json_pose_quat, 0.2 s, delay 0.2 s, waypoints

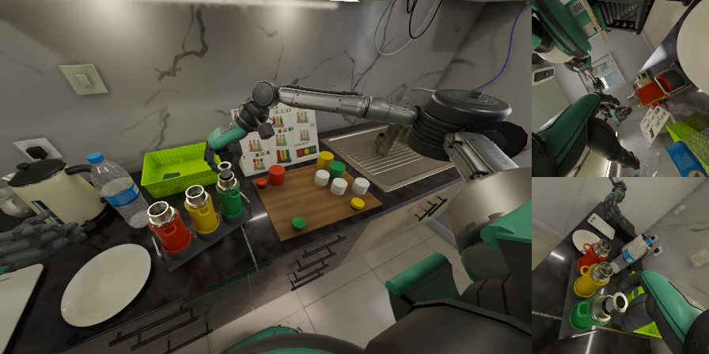R 496 -83 236, 11 4 -99, 21 97 7, 24, tips 15 28 124, 24 67 125, 6 67 125, -10 43 56, -22 42 51. L 440 273 230, 69 -70 -20, 71 70 -1, 96, tips 15 12 123, 22 -105 124, 4 -106 125, -13 -107 121, -28 -105 102. Base. Head -23 40. Camera 94 -33 550, 68 -30 -67, -39 -92 1
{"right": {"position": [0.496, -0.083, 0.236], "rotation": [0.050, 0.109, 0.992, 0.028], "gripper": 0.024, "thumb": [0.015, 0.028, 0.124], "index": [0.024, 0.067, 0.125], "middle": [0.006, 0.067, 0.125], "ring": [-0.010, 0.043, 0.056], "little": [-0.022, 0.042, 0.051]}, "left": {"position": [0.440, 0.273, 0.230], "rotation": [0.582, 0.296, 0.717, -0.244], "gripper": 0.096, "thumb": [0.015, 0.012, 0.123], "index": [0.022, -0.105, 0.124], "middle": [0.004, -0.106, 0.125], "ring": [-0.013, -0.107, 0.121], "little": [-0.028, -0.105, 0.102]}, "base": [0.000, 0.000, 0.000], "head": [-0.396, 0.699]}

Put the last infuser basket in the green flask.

{"right": {"position": [0.496, -0.083, 0.220], "rotation": [0.049, 0.109, 0.992, 0.027], "gripper": 0.009, "thumb": [0.015, 0.035, 0.122], "index": [0.023, 0.063, 0.124], "middle": [0.006, 0.063, 0.124], "ring": [-0.011, 0.042, 0.056], "little": [-0.021, 0.041, 0.052]}, "left": {"rotation": [0.584, 0.291, 0.717, -0.243], "thumb": [0.015, 0.013, 0.123], "index": [0.021, -0.106, 0.123], "ring": [-0.013, -0.106, 0.121], "little": [-0.029, -0.105, 0.102]}, "head": [-0.400, 0.696]}
